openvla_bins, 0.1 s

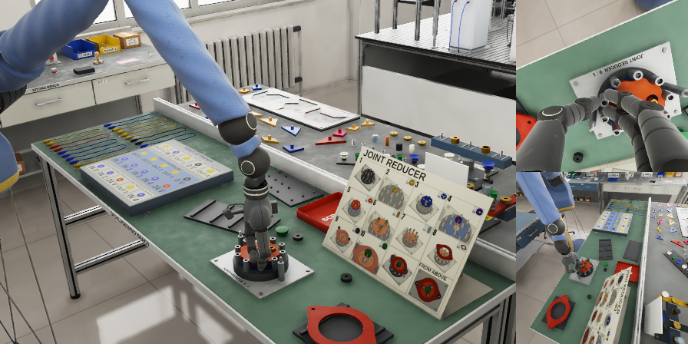R 7 216 1533, 6 91 41, -21 -39 90, 4, tips 0 -15 176, 15 12 177, -15 12 178. Base. Camera 905, -6 -91 -41

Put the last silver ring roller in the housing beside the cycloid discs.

128 128 128 128 128 128 16 128 127 128 128 129 128 128 129 128 128 128 128
